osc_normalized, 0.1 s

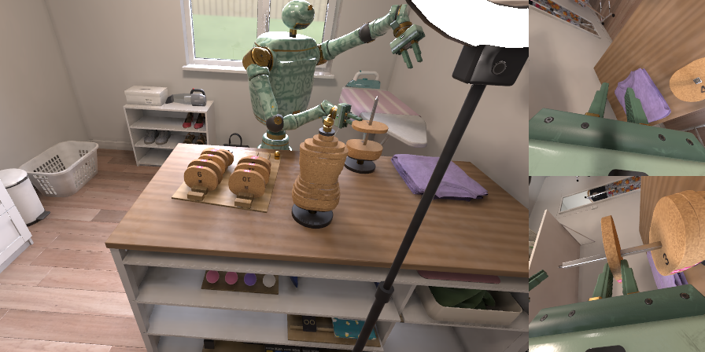R 546 -12 1004, 99 -11 1, 1 0 -100, 15. L 696 19 1286, 66 -27 -70, -71 7 -70, 29. Base. Camera 1149 -1144 1443, -62 57 -53, 66 75 5

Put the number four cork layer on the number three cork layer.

[0.003, -0.001, -0.098, 0.002, 0.002, -0.005, 0.87, 0.000, 0.000, 0.000, 0.000, 0.000, 0.000, 0.48, 0.000, 0.000, 0.000]
